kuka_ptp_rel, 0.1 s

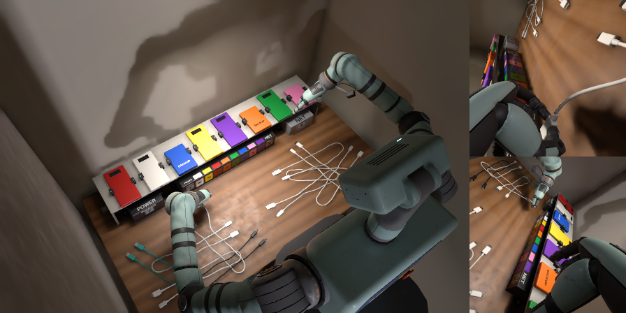R joints 41 54 -16 93 120 -102 -16, 497 -267 1047, 8 -2 -100, 25 97 0, 61, tips 13 -11 103, 13 89 104, 5 37 62. L joints 25 33 -23 88 84 -73 -48, 490 186 837, 30 4 -95, -13 99 0, 5, tips 15 -27 90, 15 -51 92, 5 -38 53. Torso joints 318. Base. Camera -61 446 2074, 44 -32 -84, -56 -83 2

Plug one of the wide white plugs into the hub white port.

R: PTP_REL {A1 0.03, A2 0.02, A3 -0.02, A4 0.07, A5 0.00, A6 0.00, A7 0.08}
R: GRIP(60.5)
L: PTP_REL {A1 1.34, A2 -2.30, A3 -1.07, A4 -1.32, A5 -0.70, A6 -0.68, A7 -0.65}
L: GRIP(0.0)
